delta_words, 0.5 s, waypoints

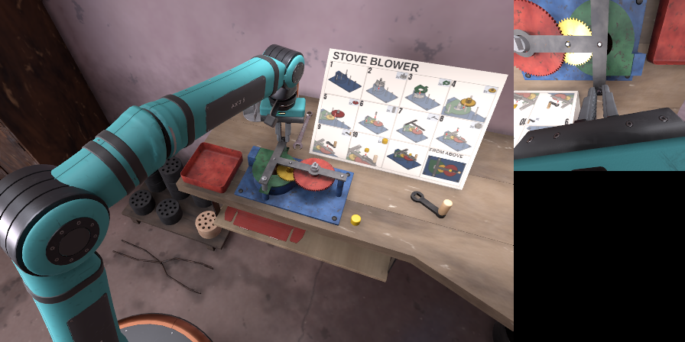R 24 680 672, 0 100 0, -99 0 15, 12. Camera 1583, -6 77 63, 100 7 0

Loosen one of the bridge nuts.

R left 1 down 1 ccw 73 close 12
